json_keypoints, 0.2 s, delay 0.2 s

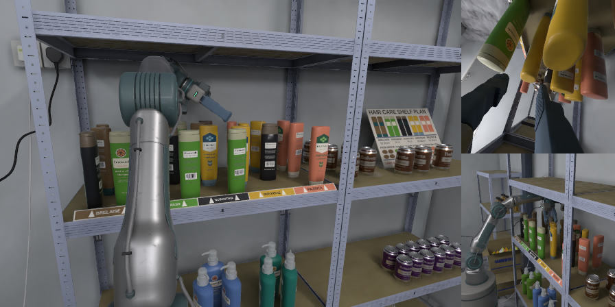R 557 -273 1266, -16 -80 -58, 98 -19 0, 52. Base. Camera -301 -26 1333, 93 -29 -22, -29 -96 1
{"arm": {"points": [576.3, -176.4, 1335.6, 521.9, -265.7, 1266.4, 592.9, -279.5, 1266.3]}, "base": [0.0, 0.0, 0.000]}

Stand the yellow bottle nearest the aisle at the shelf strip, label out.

{"arm": {"points": [566.7, -221.2, 1310.1, 514.2, -299.4, 1227.4, 585.3, -312.8, 1226.6]}, "base": [0.0, 0.1, 0.000]}
